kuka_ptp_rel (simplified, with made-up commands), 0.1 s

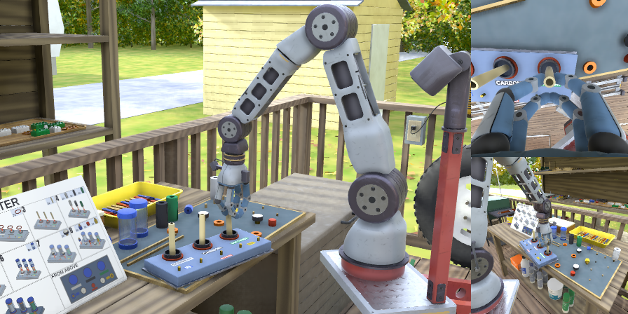R joints 38 14 128 -3 36 107, 629 -257 121, 0 -4 -100, -80 -60 2, 8, tips 18 -12 144, 18 12 145, -18 5 145, -18 -4 145. Torso joints 319. Base. Camera 914 1265 670, -18 -95 -24, -98 18 1

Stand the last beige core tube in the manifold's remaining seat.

PTP_REL {A1 -0.01, A2 -0.15, A3 0.02, A4 0.01, A5 0.13, A6 0.00}
GRIP(0.0)
SET_thumb({thumb_x 0.0, thumb_y -9.1, thumb_z 3.1})
SET_index({index_x 0.0, index_y 13.1, index_z 5.2})
SET_middle({middle_x 0.0, middle_y 12.1, middle_z 7.1})
SET_ring({ring_x 0.0, ring_y -12.1, ring_z 7.1})
